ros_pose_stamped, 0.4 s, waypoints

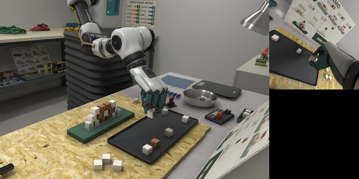R 676 -328 107, 1 -1 -100, 100 9 1, 7, tips 15 30 124, 16 60 126, 6 44 68, -10 40 60, -21 40 54. Base. Camera 1059 -803 399, -65 67 -35, 70 71 6
pose: {position: {x: 0.6759, y: -0.3279, z: 0.1070}, orientation: {x: 0.675, y: 0.738, z: -0.001, w: 0.008}}
gripper: {position: 0.0068}
thumb: {thumb_x: 0.0150, thumb_y: 0.0303, thumb_z: 0.1244}
index: {index_x: 0.0155, index_y: 0.0599, index_z: 0.1257}
middle: {middle_x: 0.0064, middle_y: 0.0442, middle_z: 0.0678}
ring: {ring_x: -0.0096, ring_y: 0.0403, ring_z: 0.0597}
little: {little_x: -0.0208, little_y: 0.0399, little_z: 0.0539}
base: {forward: 0.0000, left: 0.0000, turn_left: 0.000}

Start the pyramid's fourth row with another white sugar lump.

pose: {position: {x: 0.5897, y: -0.3755, z: 0.1387}, orientation: {x: 0.665, y: 0.747, z: 0.001, w: 0.000}}
gripper: {position: 0.0000}
thumb: {thumb_x: 0.0161, thumb_y: 0.0352, thumb_z: 0.1234}
index: {index_x: 0.0164, index_y: 0.0553, index_z: 0.1249}
middle: {middle_x: 0.0064, middle_y: 0.0442, middle_z: 0.0648}
ring: {ring_x: -0.0105, ring_y: 0.0424, ring_z: 0.0584}
little: {little_x: -0.0208, little_y: 0.0409, little_z: 0.0519}
base: {forward: 0.0000, left: -0.0001, turn_left: 0.000}
